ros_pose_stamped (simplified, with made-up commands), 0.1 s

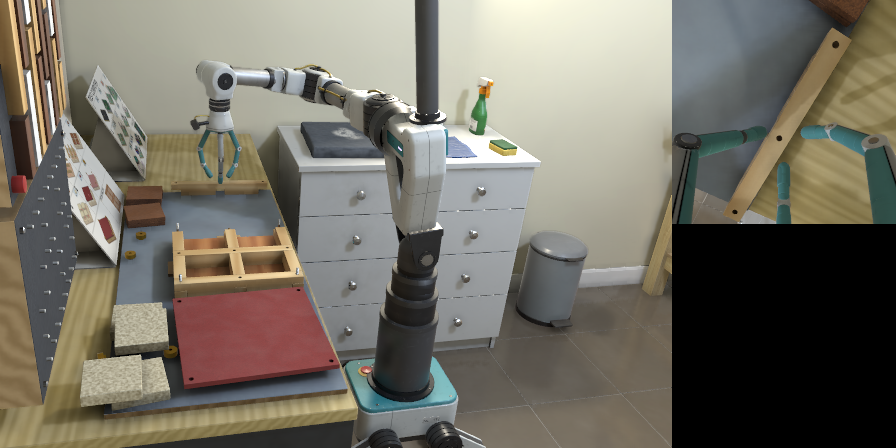R 483 -416 65, 0 0 -100, -3 -100 0, 46, tips 0 -29 199, 26 15 199, -26 15 199. Base. Camera 632 1401 784, -25 -87 -43, -97 24 7
pose: {position: {x: 0.4834, y: -0.4157, z: 0.0648}, orientation: {x: 1.000, y: -0.016, z: 0.002, w: 0.002}}
gripper: {position: 0.0462}
thumb: {thumb_x: 0.0000, thumb_y: -0.0295, thumb_z: 0.1994}
index: {index_x: 0.0255, index_y: 0.0149, index_z: 0.1992}
middle: {middle_x: -0.0256, middle_y: 0.0145, middle_z: 0.1994}
base: {forward: 0.0000, left: 0.0000, turn_left: 0.000}

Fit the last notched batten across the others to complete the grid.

pose: {position: {x: 0.4838, y: -0.4160, z: 0.0494}, orientation: {x: 1.000, y: -0.015, z: 0.002, w: 0.002}}
gripper: {position: 0.0463}
thumb: {thumb_x: 0.0000, thumb_y: -0.0296, thumb_z: 0.1994}
index: {index_x: 0.0256, index_y: 0.0150, index_z: 0.1991}
middle: {middle_x: -0.0259, middle_y: 0.0145, middle_z: 0.1994}
base: {forward: 0.0000, left: -0.0002, turn_left: 0.000}
